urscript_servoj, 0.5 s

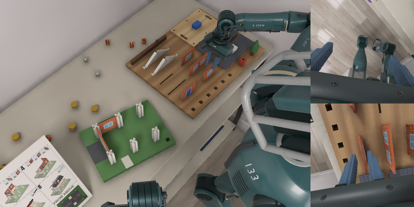R joints 85 121 -95 122 -84 75 -57, 224 -491 103, 10 14 -98, 83 -55 0, 21. L joints 103 52 -79 123 -71 103 -106, 349 187 261, 0 0 -100, 0 -100 0, 110. Torso joints 369. Base. Camera 295 368 1114, 10 -53 -84, -98 -18 0
servoj([1.4831, 2.1127, -1.6525, 2.1228, -1.4665, 1.3165, -1.0018]) # right
rq_move(206) # right
servoj([1.7913, 0.9073, -1.3704, 2.1449, -1.2462, 1.8046, -1.8514]) # left
rq_move(0) # left
set_torso([0.369])
set_base([0.000, 0.000, 0.0000])

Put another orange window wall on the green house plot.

servoj([1.4483, 2.0818, -1.7603, 2.1028, -1.5193, 1.1880, -1.0033]) # right
servoj([1.7912, 0.9081, -1.3702, 2.1457, -1.2462, 1.8044, -1.8517]) # left
